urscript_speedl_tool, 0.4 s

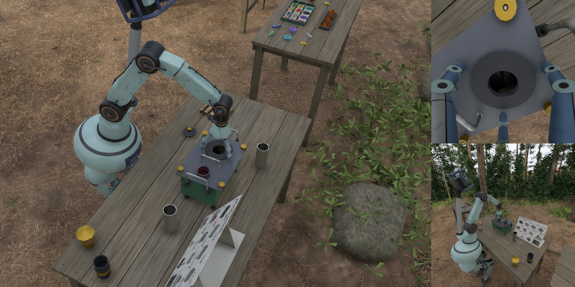R 79 1382 1331, -1 100 1, 100 1 8, 138, tips 0 -77 147, 67 38 147, -66 38 147. Base. Camera 1575, 3 71 70, 100 -5 0

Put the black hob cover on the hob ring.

speedl(in_tool([0.014, -0.095, -0.103, 0.00, 0.00, -0.24]), a=5)
rq_move(68)
set_thumb([0.000, 0.012, 0.000])
set_index([-0.022, -0.015, 0.000])
set_middle([0.024, -0.015, 0.000])
set_base([0.000, 0.000, 0.000])
